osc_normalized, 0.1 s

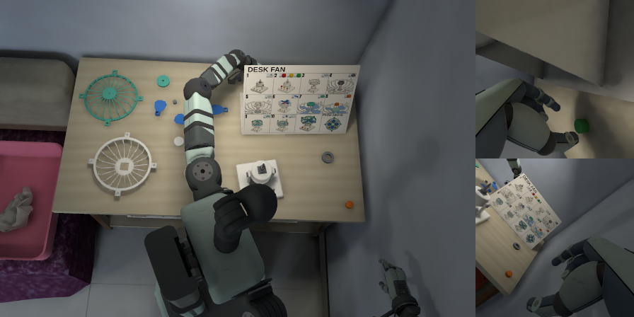R 442 -241 309, 13 35 -93, 33 86 38, 35, tips 12 7 105, 13 72 105, 5 37 63, -9 33 56. L 495 608 45, 39 23 -89, -64 77 -8, 22, tips 13 -15 105, 13 -63 106, 5 -36 62, -8 -34 56. Base. Camera -62 -189 1580, 19 32 -93, 92 -40 5

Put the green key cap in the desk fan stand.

[0.000, 0.000, 0.000, 0.000, 0.000, 0.000, 0.14, 0.000, 0.000, 0.000, 0.000, 0.000, 0.000, 0.000, 0.000, 0.000, 0.000, 0.000, 0.000, 0.009, 0.009, -0.023, 0.000, -0.006, -0.001, 0.46, 0.000, 0.000, 0.000, 0.000, 0.000, 0.000, 0.000, 0.000, 0.000, 0.000, 0.000, 0.000, 0.000, 0.000, 0.000]
